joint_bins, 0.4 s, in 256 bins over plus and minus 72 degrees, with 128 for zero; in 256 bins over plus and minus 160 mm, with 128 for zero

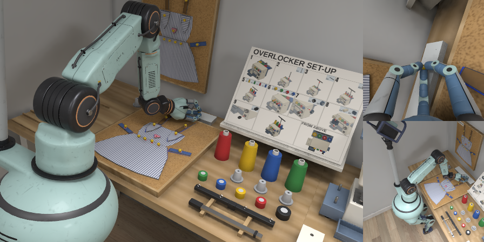R joints -6 52 110 -142 62 -8, 616 -64 18, 82 -46 -34, -30 16 -94, 6, tips 0 -10 146, 10 5 146, -9 6 146. Torso joints 262. Base. Camera -525 -574 668, 78 40 -49, 50 -86 9

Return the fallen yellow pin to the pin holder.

128 125 128 131 119 124 0 128 128 128 127 130 128 128 127 127 128 128 128 128
